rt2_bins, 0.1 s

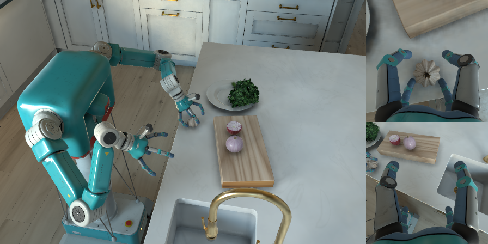R 462 -262 214, 69 32 -65, -12 -83 -55, 126, tips 0 -73 123, 72 0 124, 0 73 123, -73 0 123. L 524 142 37, 55 -10 -83, 45 -81 39, 80, tips 0 47 123, 46 0 123, 0 -46 123, -46 0 123. Camera 704 -1046 1105, -14 73 -67, 98 19 -1

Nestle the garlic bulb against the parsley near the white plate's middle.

0 128 128 128 128 128 128 0 128 128 128 128 128 128 128 128 128 128 128 128 128 128 127 128 128 128 139 128 125 128 125 128 128 128 131 128 131 128 128
